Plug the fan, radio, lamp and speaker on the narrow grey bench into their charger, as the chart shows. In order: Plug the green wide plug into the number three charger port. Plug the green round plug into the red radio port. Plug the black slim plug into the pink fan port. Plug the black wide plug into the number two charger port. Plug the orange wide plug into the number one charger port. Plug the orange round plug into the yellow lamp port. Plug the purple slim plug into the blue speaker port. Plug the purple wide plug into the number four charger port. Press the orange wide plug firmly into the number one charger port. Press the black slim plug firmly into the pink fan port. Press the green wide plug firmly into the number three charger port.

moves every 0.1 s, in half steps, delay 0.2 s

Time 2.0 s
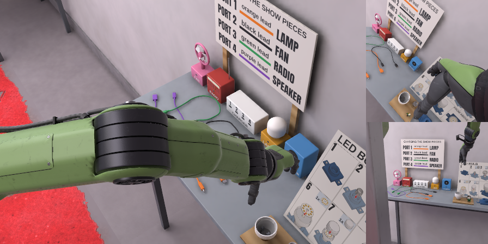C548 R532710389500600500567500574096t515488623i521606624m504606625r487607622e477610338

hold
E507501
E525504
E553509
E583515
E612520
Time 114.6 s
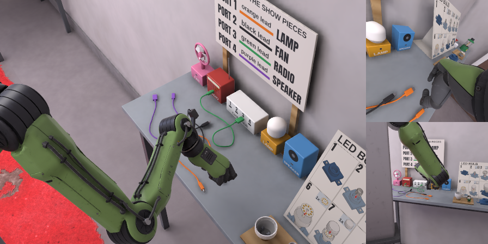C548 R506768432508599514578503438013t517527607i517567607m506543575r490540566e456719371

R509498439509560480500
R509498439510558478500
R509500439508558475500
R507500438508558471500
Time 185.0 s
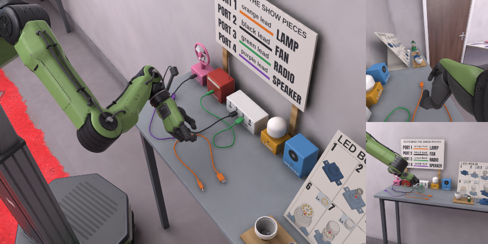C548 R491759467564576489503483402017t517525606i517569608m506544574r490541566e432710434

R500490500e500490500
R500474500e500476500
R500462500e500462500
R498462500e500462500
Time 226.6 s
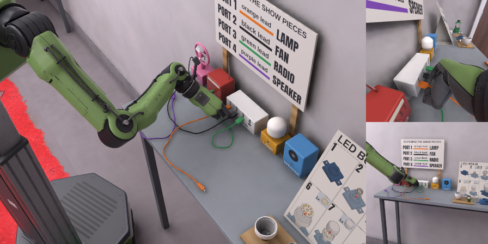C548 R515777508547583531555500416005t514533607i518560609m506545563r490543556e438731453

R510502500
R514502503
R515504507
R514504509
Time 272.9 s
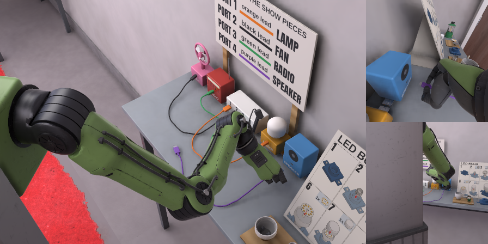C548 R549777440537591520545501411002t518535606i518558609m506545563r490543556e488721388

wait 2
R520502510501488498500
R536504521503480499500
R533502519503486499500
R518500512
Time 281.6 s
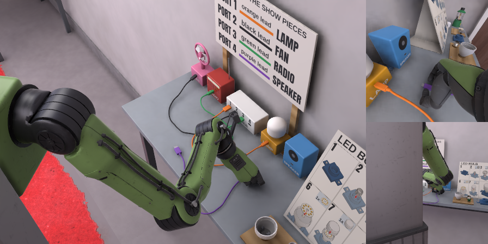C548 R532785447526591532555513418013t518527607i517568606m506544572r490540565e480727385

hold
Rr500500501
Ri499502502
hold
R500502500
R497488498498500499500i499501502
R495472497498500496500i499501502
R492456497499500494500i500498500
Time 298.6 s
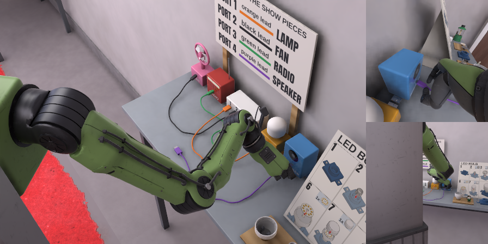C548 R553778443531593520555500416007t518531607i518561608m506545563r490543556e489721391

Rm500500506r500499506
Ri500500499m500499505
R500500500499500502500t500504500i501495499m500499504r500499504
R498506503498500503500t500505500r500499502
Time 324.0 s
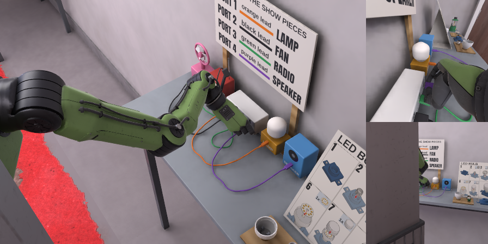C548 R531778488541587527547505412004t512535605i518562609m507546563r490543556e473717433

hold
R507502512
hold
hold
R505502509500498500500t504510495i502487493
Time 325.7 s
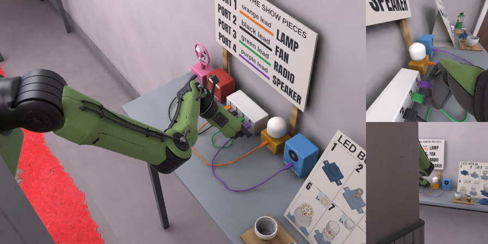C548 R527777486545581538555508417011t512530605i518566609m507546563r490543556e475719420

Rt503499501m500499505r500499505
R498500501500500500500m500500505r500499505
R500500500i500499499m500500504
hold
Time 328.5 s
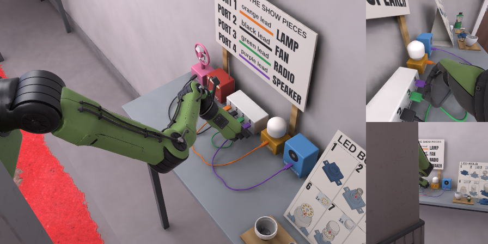C548 R527779486544582536554508416000t517539605i520555607m507544565r490541557e474719422

R497502500t500495501i499506501m500500509
R493498498500500500500t500494501i499507501r500499506
R493488498499500498500m499500505r500500504
R494482499
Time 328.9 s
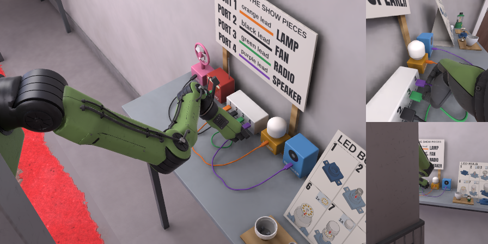C548 R527779486544582536555508417001t517535606i519559608m507543572r490540563e475719421

R493482508496498501500
R488486514491500505500t500501500i500499500
R483492524487500510500
R481496531484500515500
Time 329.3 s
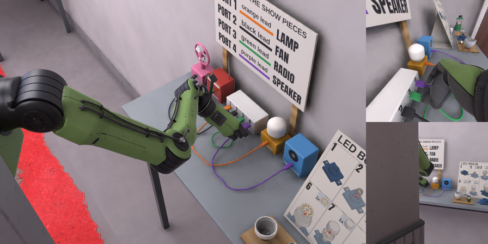C548 R525775487543584533555505417005t517533606i518561608m506543575r490540566e475719422

R484504525486500514500
R491510517492498512500
R496514508493498508500
R500512503497500505500
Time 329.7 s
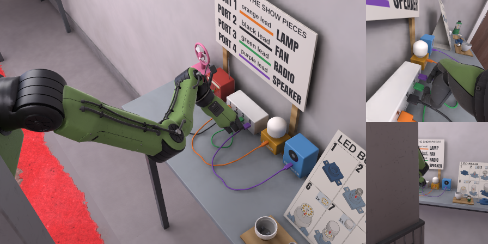C548 R522776492534590525555503416003t517534606i518561608m506543575r490540566e471720431

hold
hold
R501502502
Rt501499501
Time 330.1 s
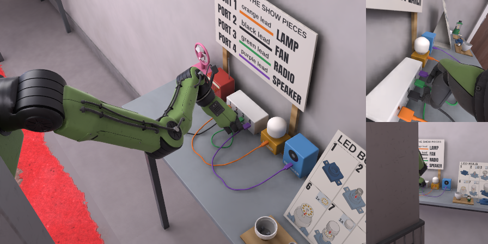C548 R521778492532592524555503416003t517534606i518561608m506543575r490540566e470720433

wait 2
R500502500t500500499
R502502499t500504498i500496498m500500499r500500499
Rt500508496i501493496m500500497r500500497
R502502499t501511495i502490495
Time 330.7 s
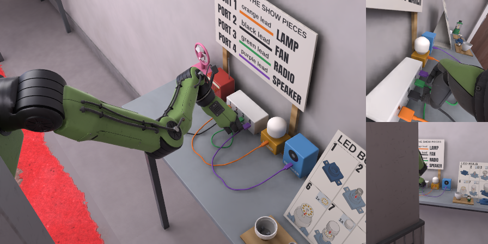C548 R521778492532592524555503416003t518533606i518560608m506543575r490540566e470720433

R503502500t500499501i500501501m500500501r500500501
R502502503t500499501i500500501m500500501r500500501
R502500503498500501500t499496503i499502503m500501502r500500503
R504500505t500499501i500499501r500500501
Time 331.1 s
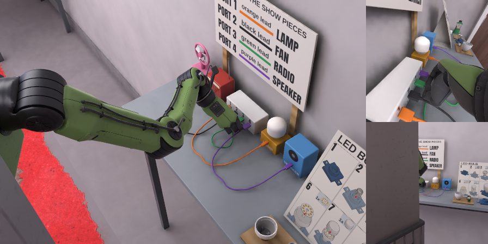C548 R522778492532592524555503416000t518540604i519555605m506543573r490540564e470719433

R505500506500500503500t501504499i501495499m500500498r500500498
R506500511t501507497i501492497m500500497
R508500514500498503500t501506497i501493497m500500497r500500497
R511498517500498503500t499496503i499502502m500500502r500500502
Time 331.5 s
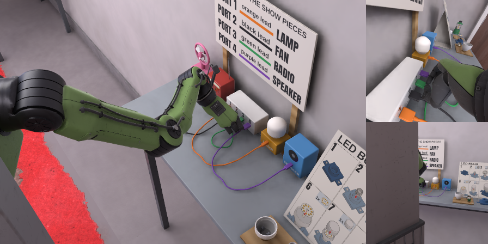C548 R522778492531592523554503416000t518540604i519555606m506543572r490540564e470719435

R511498517i499503503m500500502r500500503
Ri499503503m500500502
Rm500500502
hold
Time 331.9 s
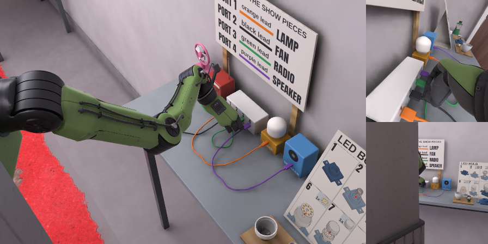C548 R522778493530593522555503416000t518539606i519557607m506543573r490540565e470719436

Rm500500501
hold
R513504510
R509504505t500499501i500499502
R506502501502500499500
R502502496502500496500t500499501
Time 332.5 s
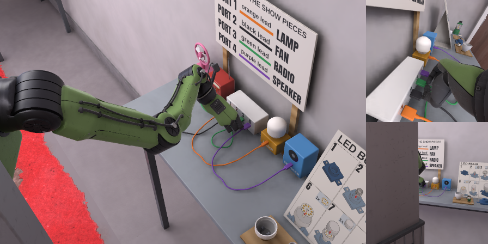C548 R522778493530593523555503416000t517538606i518557608m506543574r490540566e470719436

R499502493
R499504493500500497500t500499500
R498502497502500499500i500500499
Rt500500499
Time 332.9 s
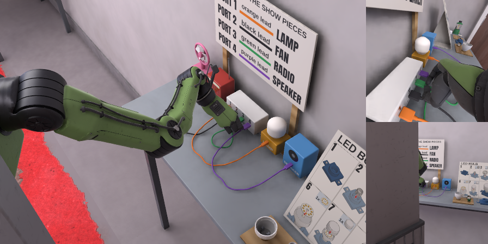C548 R522778492532592524555503416000t517537607i519556609m506543574r490540566e470720433

R499500498
Rt500501500
hold
Rt500499500i500501500
R497490500499500498500t500495500i499505500
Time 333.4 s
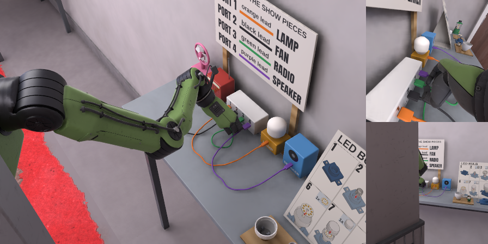C548 R521778492532591524555503416000t517537607i519556608m506543574r490540566e470720433

R495474497498500497500
R498470481498504491500
R504476461500510487500
R512484447500514484500
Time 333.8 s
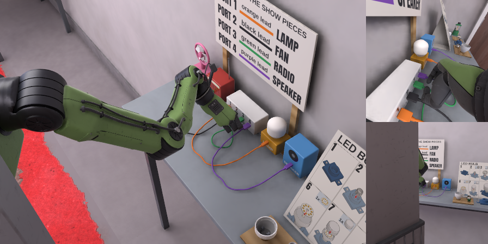C548 R521774490535591523554500416004t517533606i518561608m506543574r490540566e472719430

R515486442499514483500
R513488449500512484500
R509492460500510487500
R506494475499506493500
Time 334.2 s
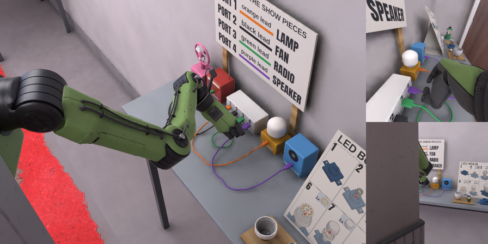C548 R524771479548586519545494411005t517533607i518561608m506543574r490540566e476718422

hold
hold
hold
B504500506
B513500521
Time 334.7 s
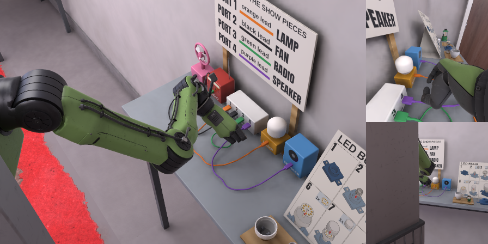C548 R525770475551584517543493410005t517533607i518561608m506543574r490540566e477718420

B522501537
B526501544
R496500508 B523501537
B513500520
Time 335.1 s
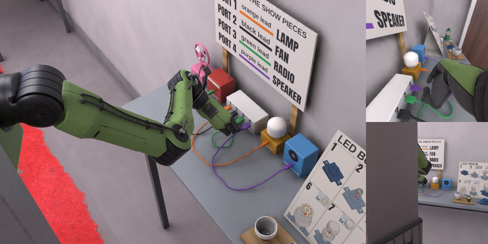C548 R517770493550584522550493413005t517533607i518561608m506543574r490540566e472718437

hold
R504498488
R503500493
hold
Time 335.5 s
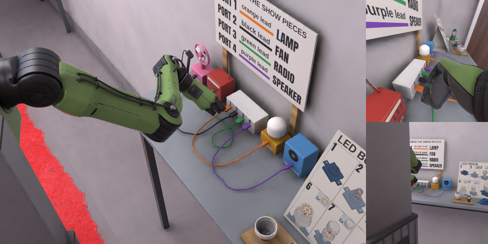C548 R511770505549584524554493416005t517533607i518561608m506543574r490540566e470718444

hold
hold
hold
hold
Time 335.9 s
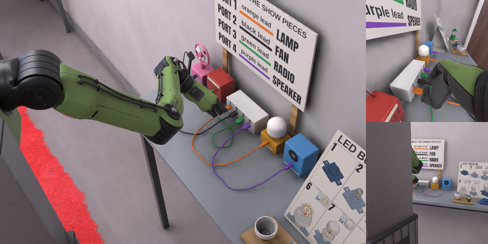C548 R511770505549584524554492416005t517533607i518561608m506543574r490540566e470718444

hold
R500508504497500502500
R503518505496500505500
R508528505495500508500
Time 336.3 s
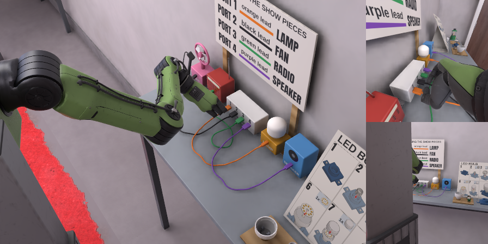C548 R511770505548584524554493416005t517533607i518561608m506543574r490540566e470718444

R508532505494498509500
R505526504494500509500
R501518502496500505500
R499510503499500503500
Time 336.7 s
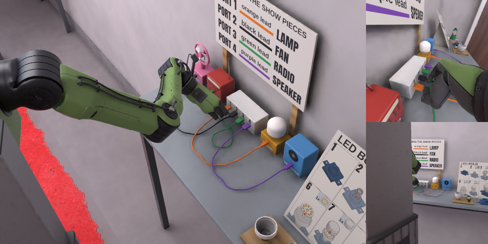C548 R512776506543588520555492417005t517533607i518561608m506543574r490540566e467719448

hold
hold
Ri500500499
hold
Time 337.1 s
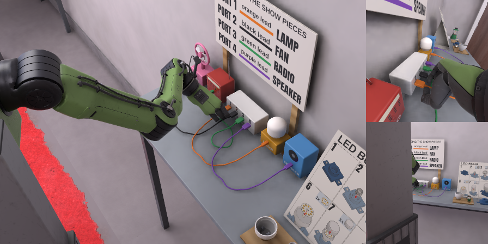C548 R512778506542589519555492417005t517533607i518561608m506543574r490540566e467719449

R502500499
hold
Ri500501500
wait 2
R501504502498500501500t500505500i500496501
R500508504498500504500
Ri500495501
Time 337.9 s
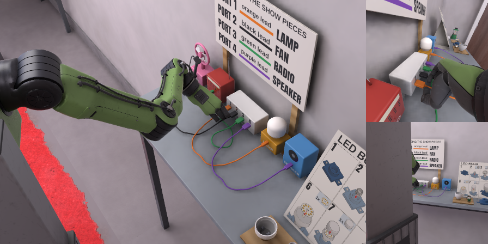C548 R513778506541589519555492417004t517533607i518561608m506543574r490540566e466719449

R501504502i501494500
R503502501i501494500
R503500501t500497500i501494499
R504498502t500499499i500497498
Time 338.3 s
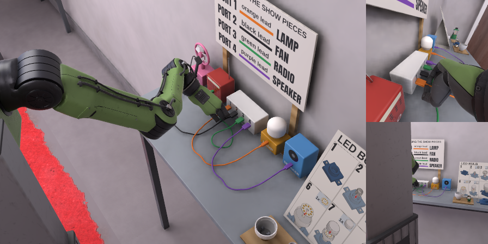C548 R513779506540590518555492417000t517537607i519556609m506543574r490540566e466719450

R506496506t501506496i502493495m500500498r500500498
Rt501511494i502489493m500500497r500500497
R507494508t501512494i502488493m500500497
R511496510500498500500t501510495m500500497r500500497
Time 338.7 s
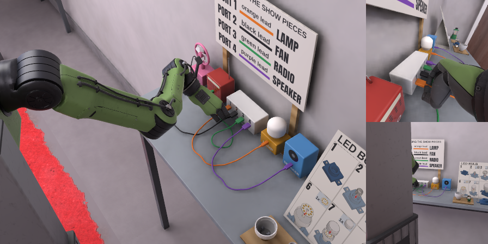C548 R513779506540590518554492416000t518538605i520554608m506543573r490540564e466719450

R512496512m500500497r500500497
R513498513499498503500m500500497
R514498515m500500497r500500497
Rm500500497
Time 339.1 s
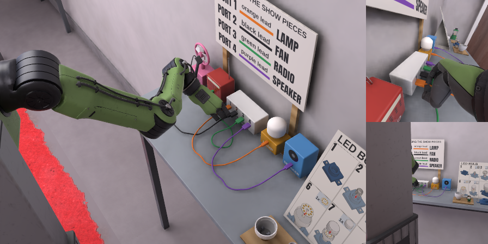C548 R513779506540590517554492417000t518538605i520553608m506543569r490540561e466719451

hold
Rm500500497r500501498
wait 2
Rm500501498r500501499
R514500515
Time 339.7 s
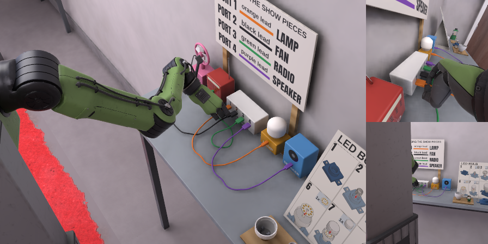C548 R513779506540590517554492416000t518538605i520553608m506544563r490542557e466719451

hold
R514502515m500501500r500501499
hold
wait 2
R514502515499498503500
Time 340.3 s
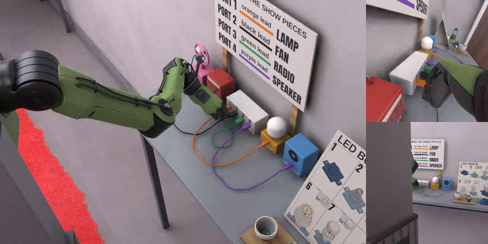C548 R513779506540590517554492416000t518538605i520553608m506545563r490543556e466719451

R514504515
hold
R514506515
hold
hold
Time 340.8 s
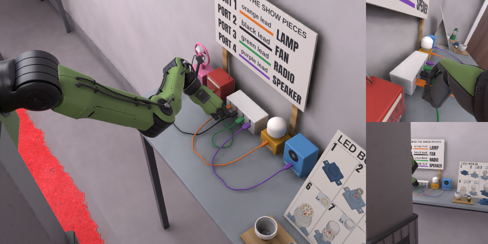C548 R513779506539590516554492416000t518538605i520553608m506545563r490543556e465719452

hold
R506500506502498499500t501508496i501490494m500500501r500500501
R500498500502498496500t500503499i500497498m500499505r500498504
R497496499t500497501i499504500m500500507r500498508
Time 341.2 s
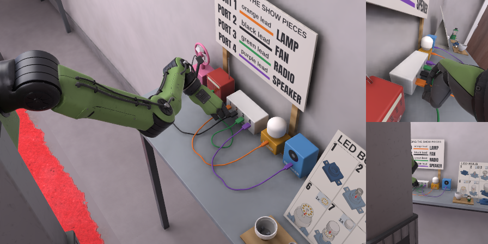C548 R513779506540590517554492416000t518538605i520553608m506545563r490543556e466719451

R496494498501498497500t499495501i498507500m500498508r500500507
R493488497502498496500i499508500m500499507r500499506
R492484495502500496500t500497501i499507500m500499504
R493480497502500496500i499504500m500500502
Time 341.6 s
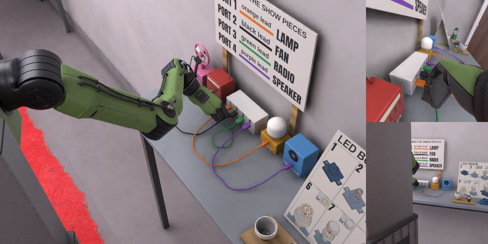C548 R512778506542589519555492417002t517534606i519559608m506543572r490542564e467719448

R492476498504502495500i499500500
R484472496511510491500i500498500
R476472496517518490500
R477476497515520491500
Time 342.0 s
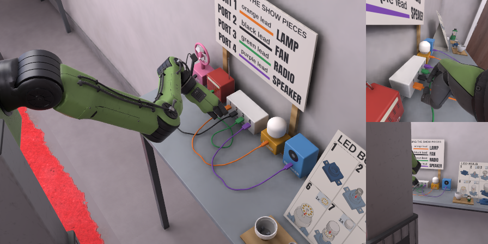C548 R510773505547586522552493415005t518533607i518562608m506543574r490540566e468719446

R483482499512518493500
R490490499507510496500
hold
hold
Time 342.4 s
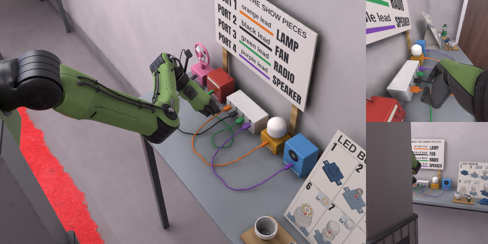C548 R507768505554581523541499409004t518533607i518561608m506543574r490540566e468719446

hold
R500500500 B504500504
B517500517
B533501534
R495502512 B544502548
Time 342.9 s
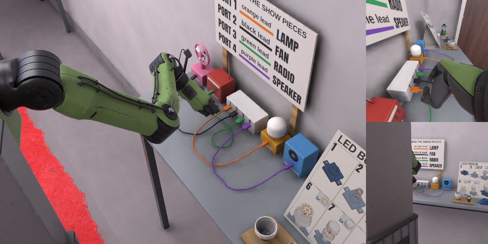C548 R506768506554581524542499409004t518533607i518561608m506543574r490540566e467719450

B545502550
B538502541
B523501525
hold
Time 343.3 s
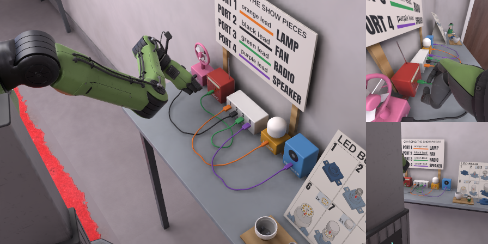C548 R487769541550581530553499415004t518533607i518561608m506543574r490540566e455719479

R506496487
hold
hold
hold
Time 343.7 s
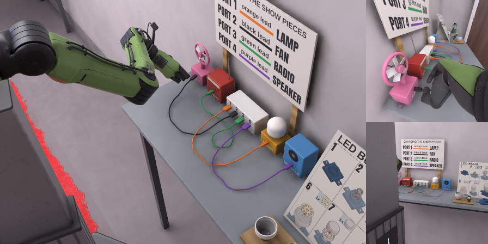C548 R483768546549581532555499417004t518533607i518561608m506543574r490540566e453719482

hold
R501500497
hold
hold
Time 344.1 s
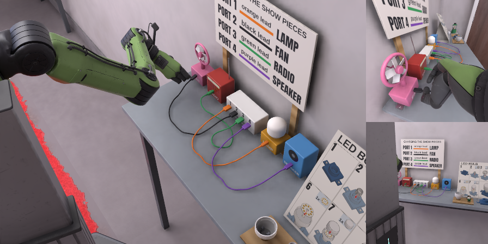C548 R483768546549581531555499417004t518533607i518561608m506543574r490540566e453719482

hold
R503512503499500503500
R510524503
R512534504498500505500
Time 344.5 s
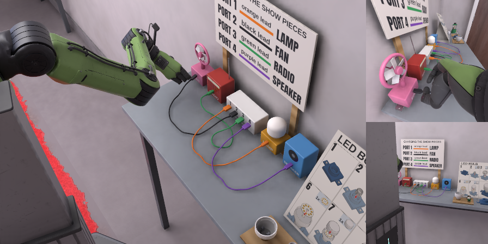C548 R483769546549581531555499416004t518533607i518561608m506543574r490540566e453719482

R511540506497500508500
R507536506
R503526501498500505500
R500512500
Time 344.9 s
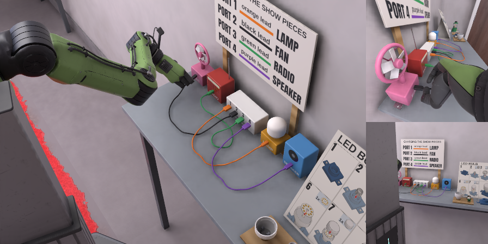C548 R485777547546584530555500416004t518533607i518561608m506543574r490540566e450720484

R500504500
hold
hold
hold
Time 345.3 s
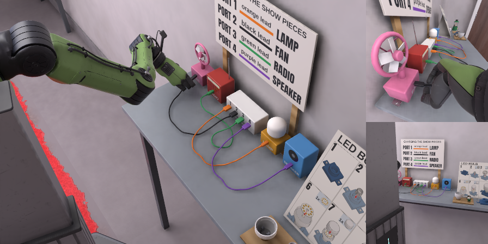C548 R486779547544585529555500416004t518533607i518561608m506543574r490540566e449721485

R500500500t500504500i501495500
R501502502498500501500
R502502504
R501502502t500502500i500495500
R501500502500500500500i500495500
R503500501t500499500i500495500
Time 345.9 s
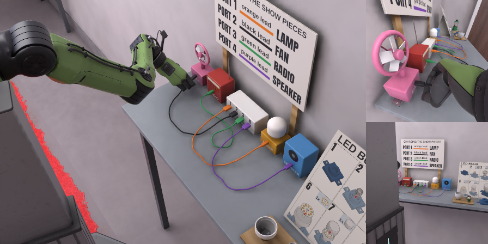C548 R486780547544585528555500416000t518537607i519556608m506543574r490540566e449721485

R502498506t501506496i502493496m500500499r500500499
R501496508t502516490i503485490m500500497r500500497
R502494510499500503500t504522486i505481485
R503494514m500500497r500500497
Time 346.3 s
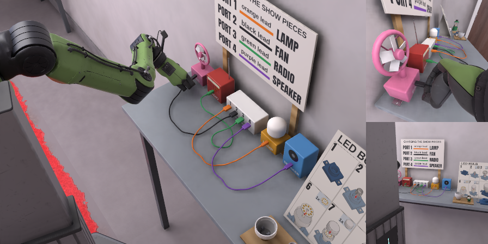C548 R486780548544585528555500416000t517537606i520553608m506543573r490540565e449721486

R506494515i504481486m500500497r500500497
R508496514m500500497
R512498513499500503500m500500497r500500497
R512498514m500500497r500501497
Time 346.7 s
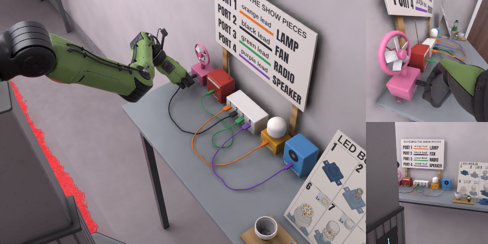C548 R485779549543586527555500416000t517539605i519553607m507543569r490540561e448720487

hold
Rm500500497r500501498
hold
Rm500501498r500501498
